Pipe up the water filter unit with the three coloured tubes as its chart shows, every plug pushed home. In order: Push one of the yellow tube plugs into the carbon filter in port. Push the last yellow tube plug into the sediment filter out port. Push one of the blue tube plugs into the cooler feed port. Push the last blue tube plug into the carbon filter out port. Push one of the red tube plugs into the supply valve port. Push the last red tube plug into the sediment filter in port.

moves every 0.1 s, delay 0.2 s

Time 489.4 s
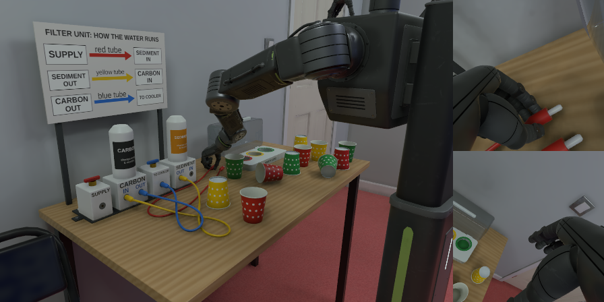C516 R608462575500600500434500575081t513490603i518589604m503590605r489590602l476588586e679443513 L487602552501598517596504471009t512474604i519452606m505452605r492466552l483467546e500521472

L505486499498500499500
L510471501496499499500e496480504
L516457503496498498500t502485495i497509497m500506498r500499498l500499499e495472506
L522450505496497498500t503482494i497509496m500507497l500499499e498468509
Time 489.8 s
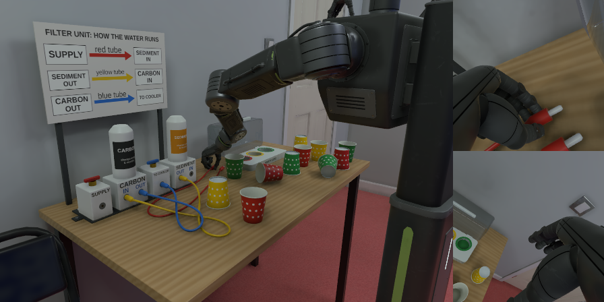C516 R608462575500600500434500575081t513490603i518589604m503590605r489590602l476588586e679443513 L487600552501599517596504471009t512474604i521453605m505452605r492467549l482466544e499519473

L528446506497497497500t503480493i497511496m500509496
L531443507498497497500t504478492i497512495m500510495r500499499l500499499
L533442507499497496500e505463512
L534441507499497496500r500499499e510454515
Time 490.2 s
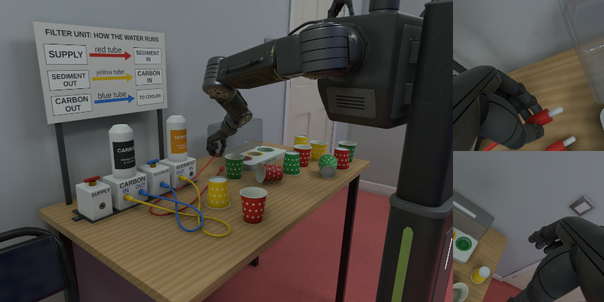C516 R608462575500600500434500575081t513490603i518589604m503590605r489590602l476588586e679443513 L495584554503599513597501474009t511474604i521453606m505452605r492466548l482465543e498508475

L535441508499496496500r500499499e518444517
L535441507499496497500e522444516
L534441507499496497500e523450513
L532442505499496496500e518462508
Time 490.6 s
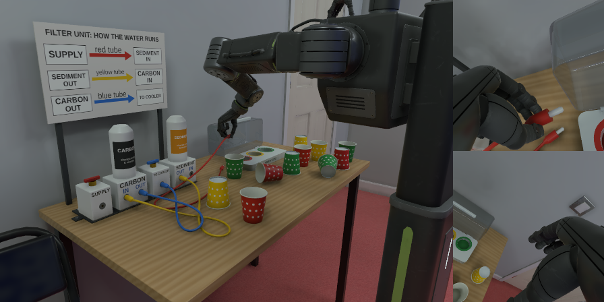C516 R608462575500600500434500575081t513490603i518589604m503590605r489590602l476588586e679443513 L506566556507599513597496478009t511474604i520453606m506452605r492464547l482465543e502492479

L526447500500495495500e513465502
L517454493500494494500e508464496
L504465482501493494500e501460488
L491475472502491493500t505478492e492460479
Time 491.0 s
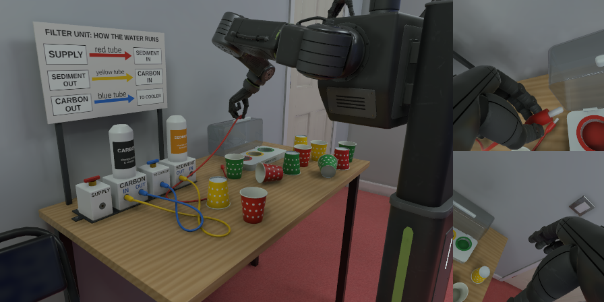C516 R608462575500600500434500575081t513490603i518589604m503590605r489590602l476588586e679443513 L516548558510599513598492483009t511474604i520453606m506452605r492464547l482465543e506479481

L477485460503489492500e477468468
L467493452504487491500e466478459
L461499446504486490500e459488452
L459502443504486490500e458494447
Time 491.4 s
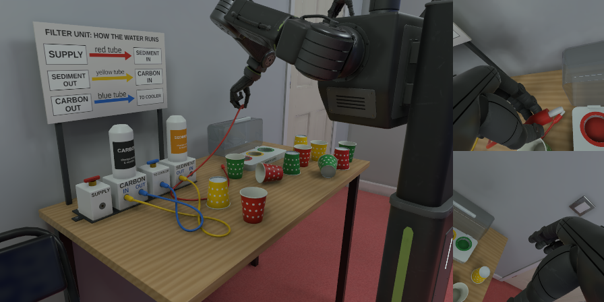C516 R609462575500600500434500575081t513490603i518589604m503590605r489590602l476588586e679443513 L513540550516597517599485492009t512474604i520453606m506452605r492464547l482465543e501468472

L458502443504486490500e460498443
L458503443504486490500e464501441
L458502443504486490500e467504437
L459503443504485490500e469511434
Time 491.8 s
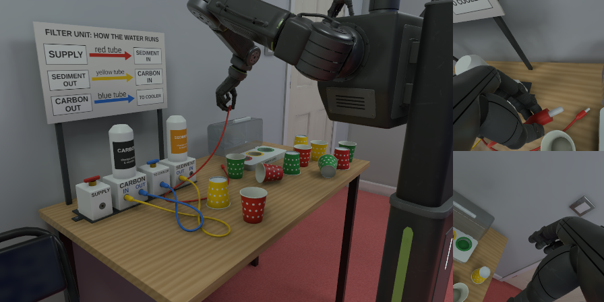C516 R608462575500600500434500575081t513490603i518589604m503590605r489590602l476588586e679443513 L500541532523594525597475506009t512474604i520453606m506452605r492464547l482465543e487466453

L459503443504485490500t506478492e473515432
L458503443505485490500e478517430
L458503443505486490500e485516430
L458503443504486490500i497513494m498510495
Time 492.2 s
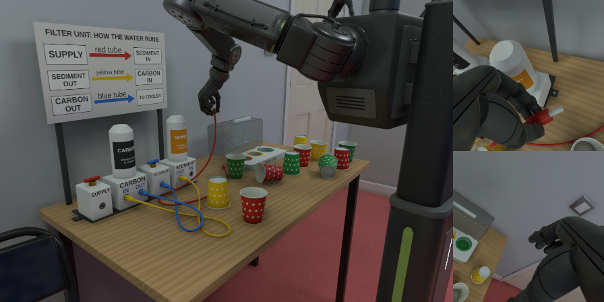C516 R608462575500600500434500575081t513490603i518589604m503590605r489590602l476588586e679443513 L487541514528589535591463520009t513474604i520453606m506452605r492464547l482465543e478470431

L459503444504486490500
L460503444504486490500
L460503444504486491500
L460503444504486491500t502478491m500508496
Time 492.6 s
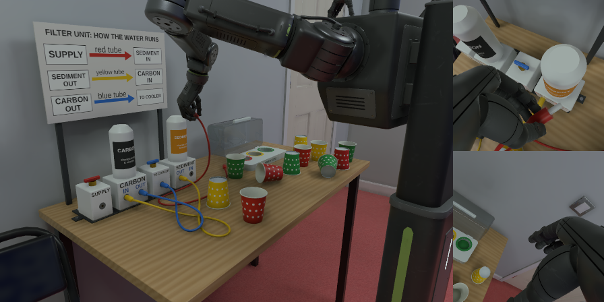C516 R608462575500600500434500575081t513490603i518589604m503590605r489590602l476588586e679443513 L473542496532584545582452531009t514474605i520452606m505453605r492464547l482465543e476477408

L460503445504486491500
L460504446505486491500
L462508447504487491500
L465513450503488493500
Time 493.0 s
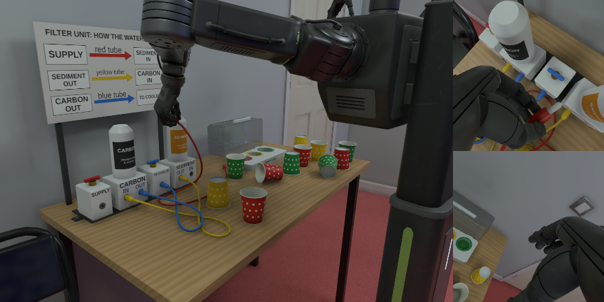C516 R608462575500600500434500575081t513490603i518589604m503590605r489590602l476588586e679443513 L460543479533577554570442541009t514474604i520452606m505453605r492464547l482465543e480486389

L469520454502490494500
L473527459502491496500
L477535464501493498500t501485495i498511496m499505497
L480541467500494499500
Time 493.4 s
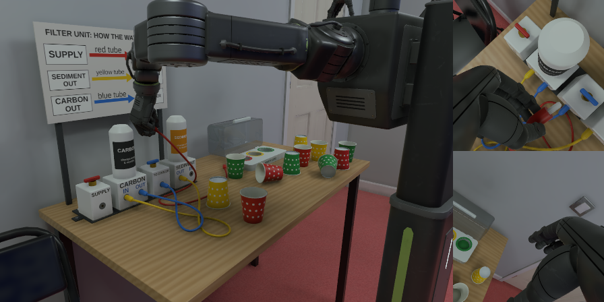C516 R608462575500600500434500575081t513490603i518589604m503590605r489590602l476588586e679443514 L448547463532572562559434546009t513474604i520452606m505453605r492464547l482465543e484493379

L482545469500496500500
L483546470500496500500t502483494i498512495m500507497
L484547471500496501500t502481493i498513494
L484547471500496501500t502479492i497514493m500508496
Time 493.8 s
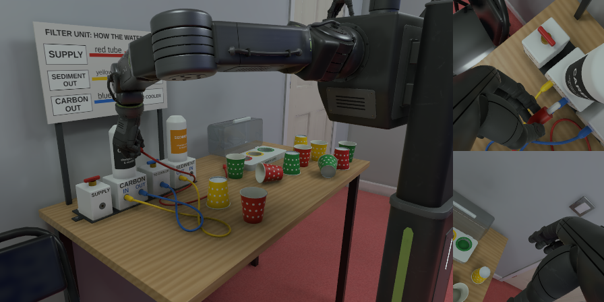C516 R608462575500600500434500575081t513490603i518589604m503590605r489590602l476588586e679443514 L441561452529571564555432549009t513474604i520452606m505452605r492464547l482465543e486497376

L484547471499496501500i499507497m500506497
Re500500500 L483546473499496501500t502488495e495508509
L486538479t500505503i502499502m500500503r500502509l501502507
L492524487t500504504i500500502m500500503
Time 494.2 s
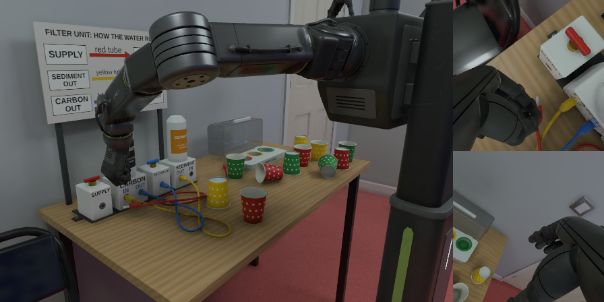C516 R608462575500600500434500575081t513490603i518589604m503590605r489590602l476588586e679443514 L436577443527571565553432551000t513463601i519458603m505458602r492464547l482465543e485498378

Lt500502503
Lt500498501
Lt500495499i499504499m500503499
L501499500t501487495i498508497m499506497r500500498l500500499
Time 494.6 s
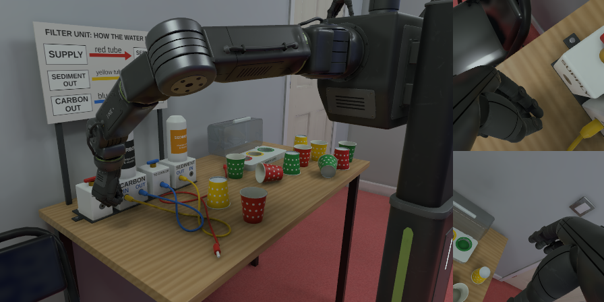C516 R608462575500600500434500575081t513490603i518589604m503590605r489590602l476588586e679443513 L433585438525571566552433553000t513467605i520457606m505458605r492466555l482467549e484500379

Lt500491497i499505498m500504498l500500498
Lt500497499i500502499m500501499r500500497
Lt500497499l500500498
Li499502499r500500498l500500498
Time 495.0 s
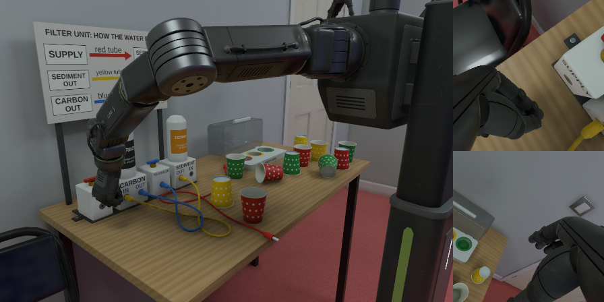C516 R608462575500600500434500575081t513490603i518589604m503590605r489590602l476588586e679443514 L433585438525571565552433553000t513464604i520459605m505459605r492466554l482467548e484500379

Lm500502499r500499498
hold
hold
hold
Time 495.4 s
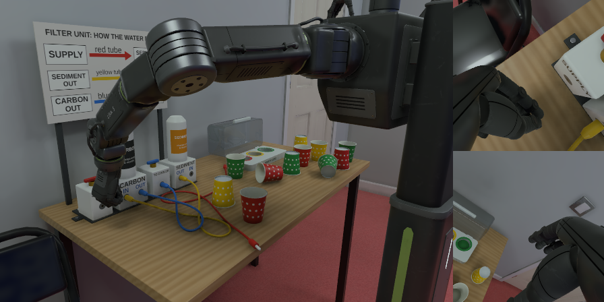C516 R608462575500600500434500575081t513490603i518589604m503590605r489590602l476588586e679443514 L433585438525571565552433553000t513465604i520458605m505459605r492466551l482467546e484500379

hold
hold
hold
hold
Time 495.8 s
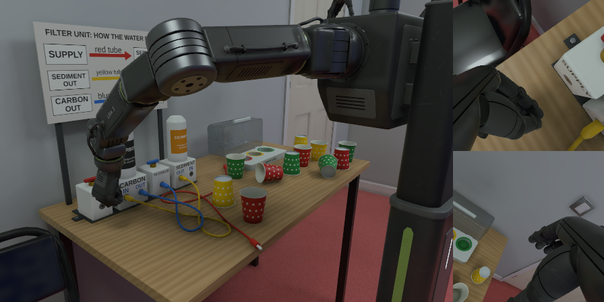C516 R608462575500600500434500575081t513490603i518589604m503590605r489590602l476588586e679443514 L433585438525571565552433553000t513465604i520458605m505459605r492465551l482467546e484500379

hold
Rr500499500
Ri501500500m501500500r500483501l501493503
Ri502500500r501456489l503469505
Rm502500500r502447464l506449489
Rr502463455l505453465
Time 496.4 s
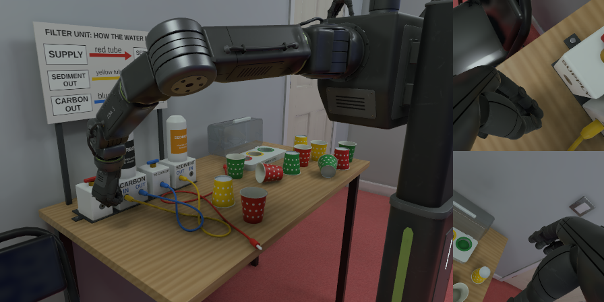C516 R608462575500600500434500575081t513490603i518589604m504590605r489580603l477584588e679443514 L433585438525571565552433553000t513465604i520458605m505459605r492465551l482467546e484500379

Rr501486465l504476460
Rl501496474
Rr500500496l500501493
R503503499t500502501i500495501m500497500r500500498l500500498 L504498502499502501500
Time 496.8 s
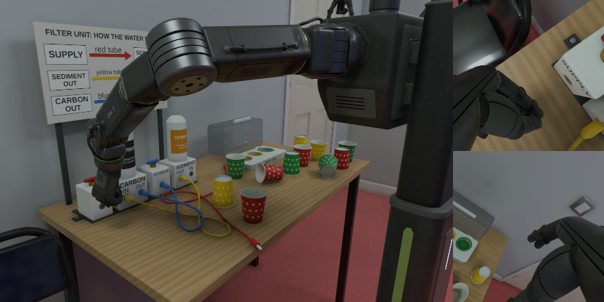C516 R608462575500600500434500575081t513490603i520589604m505590605r491534558l482532555e679443514 L433585438525571565552433553000t513465604i520458605m505459605r492465551l482467546e484500379

R509521498499499502500t500508501i500489501m500492500 L516490515495509504500t500501499i500498500m500497500r500500501l500500501
R515542497499498503500t500511501i500486501m500488500l500500498 L531481529490517508500t500508500i501491501m500490500r500500502l500500502
R520559497498497504500t500512501i500488500m500488500e532538500 L543473541486524512500t500513500i501489500m500486500l500500503
R522567497498496504500t500512500i500489500m500488500e532540497 L548469546485527515500t500513500i500486500m500487500
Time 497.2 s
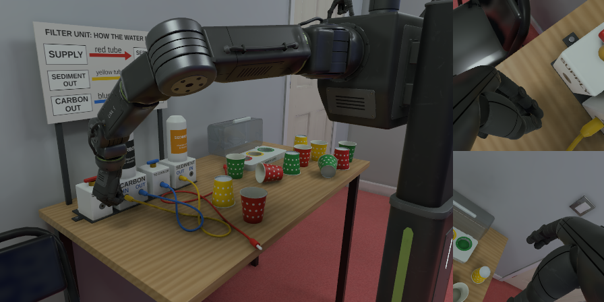C516 R609465574499600499433500575076t513494604i520581606m505585605r491533556l482533551e682447514 L435584441527574562556436552000t513465604i520457605m505457605r492465551l482467546e484500379

R520569496498496504500t500512500i500489500m500488500e527537494 L549469548484528515500t500508500i499491499r500500502
R517569495498496503500t500511500i500489500m500488500e523533492 L548470548484528515500i499495500l500500501
R515568494498496503500t500512500i500489500m500488500e519528490 L548471547485528514500
R515568495498497502500t500511500i500494500m500493500e515522489 L549471547486528514500r500501501
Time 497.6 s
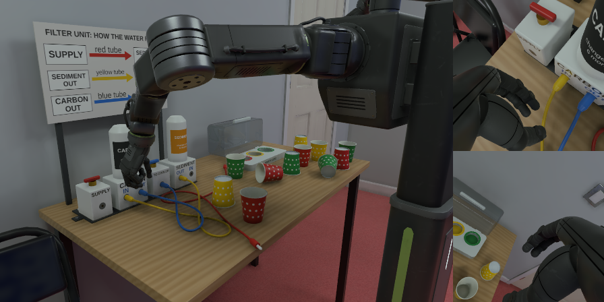C516 R616487574494600497430498572047t513509605i520567606m505569605r491533555l482533550e692460512 L450575455529587539579455542022t513478604i520443605m505443605r492465554l482467549e482498383

R516569495498497502500t500505500i500496500m500495500e511517489 L550472547488528513500
R516569495498498502500t500504500m500497500 L551472547490528513500e484482551
R515569495499498502500t500503499i500497499m500497499 L550472546493528512500e488472556
R514569495499498502500t501514496i499492498m500492498r500501498l500500498 L550472545495529511500e492460558
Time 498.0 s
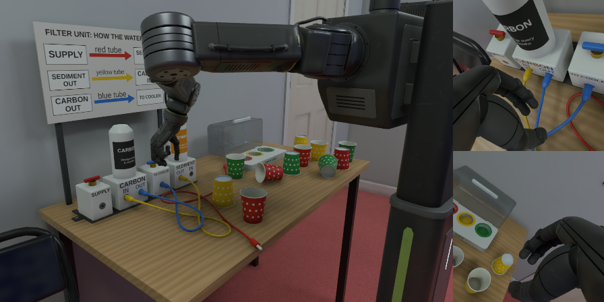C516 R620510573492599495428498569027t513519605i520558606m505560605r491533555l482533550e697466509 L466566470523596516595474520023t513479604i520443605m506443605r492466555l482467550e476494397

R513569496499497501500t500501500i501500500m500499500r500501500l501500500 L549472544497529511500e498456560
R513569496i501502501 L550472544498529510500e504453561
R513569496500498500500r500500501l500500501 L550472544499529510500e511452561
R512569495500498500500i500502500 L550472543499529509500e517454559
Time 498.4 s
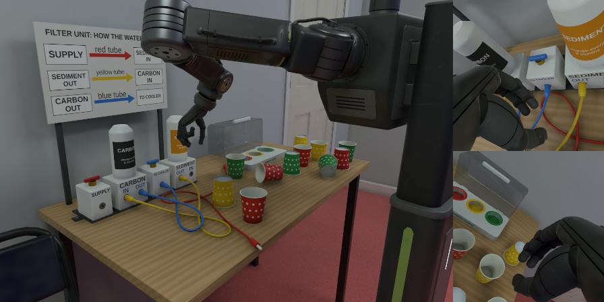C516 R624533572489599493426497567016t513526603i520554605m505555604r491534555l482533549e698470510 L481557485512599504599488489023t513479604i520443605m506443605r492466555l482467550e474481417

R512569495 L549472543499530508500e520462553
R511565495500498500500 L546474540499528507500e519471544
R508547496 L534481529500521504500e514483529
R505525497501499499500
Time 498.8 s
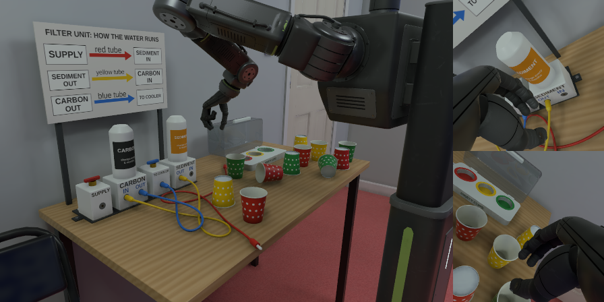C516 R628556571489599492425497566023t513522605i520557605m505557605r492534555l482533550e697475518 L497548500502600500590498457023t513479604i520443605m506443605r492466555l482467550e480468435

hold
hold
hold
hold
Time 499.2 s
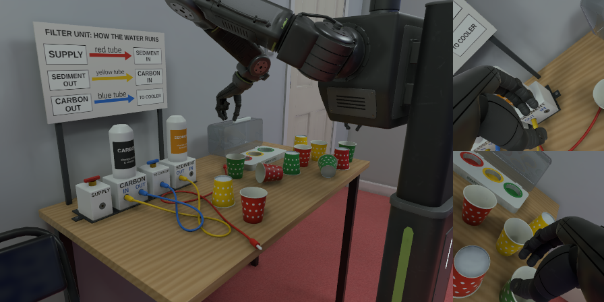C516 R630565570489599493424497565023t513521605i520558605m505557605r492534555l482533550e696476520 L504544506500600500583500445023t513479604i520443605m506443605r492466555l482467550e482465439

hold
hold
R500498499 L500500499
L500500499
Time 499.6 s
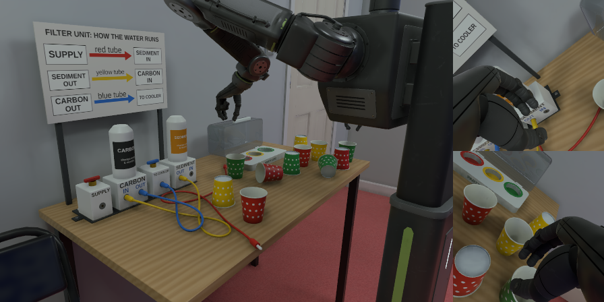C516 R630565570490599493424497565023t513521605i520558605m505557605r492534555l482533550e696476520 L504544506500600500583500445023t513479604i520443605m506443605r492466555l482467550e482465439

hold
hold
R500498499 L500499499
R500495499e501497500 L500495499e500496501
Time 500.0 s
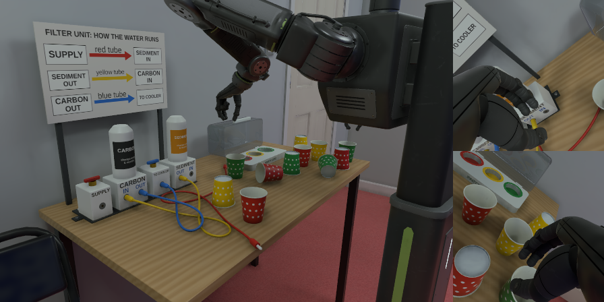C516 R630565570490599493424497565023t513521605i520558605m505557605r492534555l482533550e696476520 L504544506500600500583500445023t513479604i520443605m506443605r492466555l482467550e482466439

R500488499e501490500 L500489499e500489501
R500479499e500481500 L500480499e500480501
R500471498e500475499 L500472498e501474499
R500466498e501472496 L500466498e501470497
R500467498e501473497 L500467498e500471498
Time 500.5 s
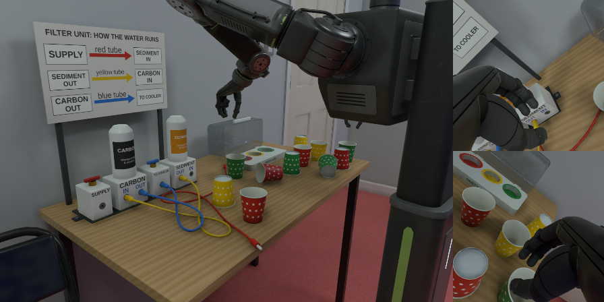C516 R630561570490599493424497565023t513521605i520558605m505557605r492534555l482533550e696471520 L504540506500600500583500445023t513479604i520443605m506443605r492466555l482467550e482460439

R500469499e501472499 L500469499e500471499
R500472499e500473501 L500472499e500472501
R500472499e500472501 L500473499e500472501
R500472499e500472501 L500472499e500472500
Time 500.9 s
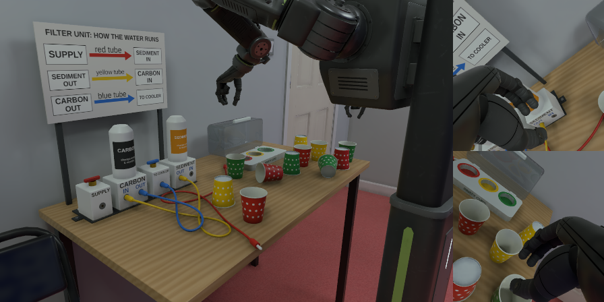C516 R630550570490599493424497565023t513521605i520558605m505557605r492534555l482533550e696462519 L504529506500600500583500445023t513479604i520443605m506443605r492466555l482467550e482451438

R500471498e500472501 L500472498e500473500
R500473498e499473502 L500473498e500473501
R500479498e499475505 L500479498e499476503
R500487499e499484504 L500487499
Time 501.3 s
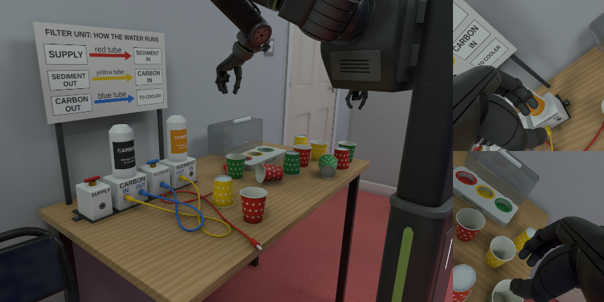C516 R630541570490599493424497565023t513521605i520558605m505557605r492534555l482533550e696453519 L504520506500600500583500445023t513479604i520443605m506443605r492466555l482467550e482442438

Re499492503
R500498499
hold
hold
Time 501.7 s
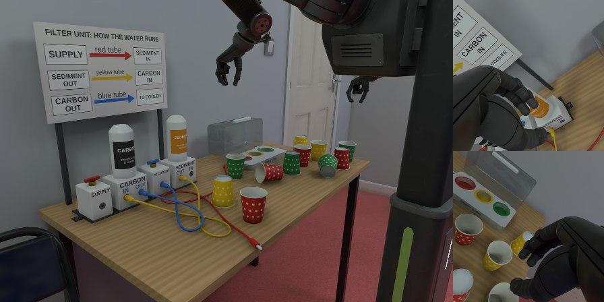C516 R630537570490599493424497565023t513521605i520558605m505557605r492534555l482533550e696449520 L504517506500600500583500445023t513479604i520443605m506443605r492466555l482467550e482438439

hold
B500501502
B500504507
L499500498 B500508516
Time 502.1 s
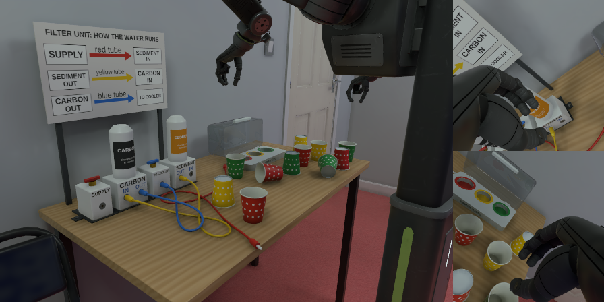C516 R630537570490599493424497565023t513521605i520558605m505557605r492534555l482533550e696448520 L504516506500600500583500445023t513479604i520443605m506443605r492466555l482467550e482438439

B500513525
B500517535
B499522543
B499526551
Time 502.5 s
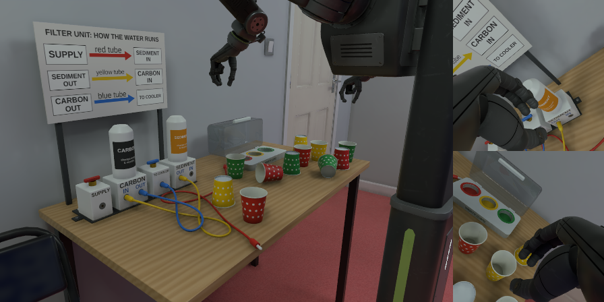C516 R618537569490599492420497559023t513521605i520558605m505557605r492534555l482533550e687448523 L496516496500600500587500451023t513479604i520443605m506443605r492466555l482467550e479438427

B499529558
B498532565
B498536571
B498538576
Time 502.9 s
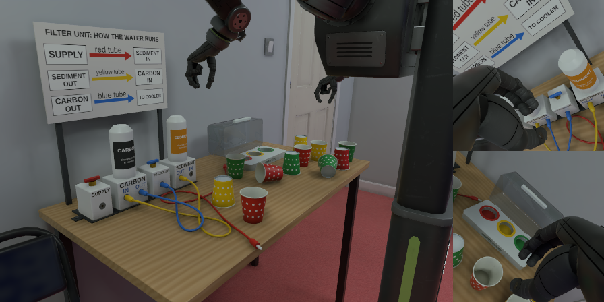C516 R589537561492599490411497546023t513521605i520558605m505557605r492534555l482533550e664448527 L480516470500600500594500465023t513479604i520443605m506443605r492466555l482467550e474438399

B498540581
B497542584
B497543585
B497543586
